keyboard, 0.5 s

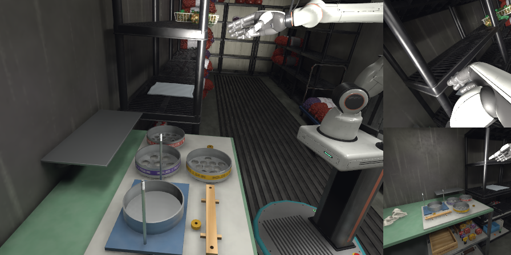R 211 39 1104, -87 44 -24, -31 -10 95, 136, tips 21 -15 175, 30 148 177, 6 149 178, -18 150 173, -40 147 146. Base. Camera 571, 3 43 90, 100 -6 0

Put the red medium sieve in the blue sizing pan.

> w2 B 14 45 0.0
